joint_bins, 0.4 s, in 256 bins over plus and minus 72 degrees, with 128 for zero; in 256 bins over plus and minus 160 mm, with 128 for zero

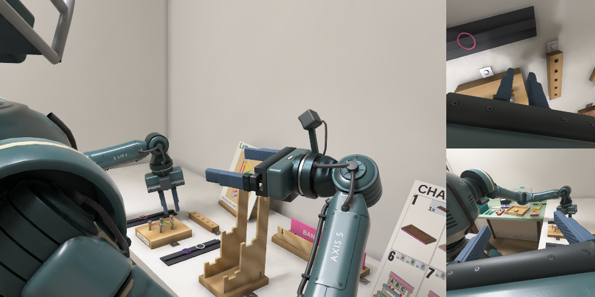R joints 41 30 -14 103 -52 88 -52, 391 -98 340, -32 95 -7, 94 32 9, 110. L joints 42 47 -31 81 -121 91 79, 538 372 52, 18 -10 -98, 89 -42 20, 24. Torso joints 377. Base. Camera -9 -586 530, 59 77 -25, 80 -60 3

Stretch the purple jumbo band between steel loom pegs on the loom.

128 128 128 128 128 128 128 255 130 131 122 149 126 137 123 21 128 128 128 128
